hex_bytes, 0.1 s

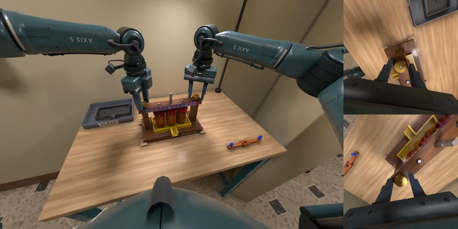R 105 267 421, -1 100 0, -95 -1 32, 42. L -113 268 366, 0 100 1, 32 -1 95, 42. Base. Head -4 42. Camera 437, 0 67 75, 100 0 0

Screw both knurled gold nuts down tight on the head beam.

7F98048037F9806557CF38018048007FE805573CF3800800800800800
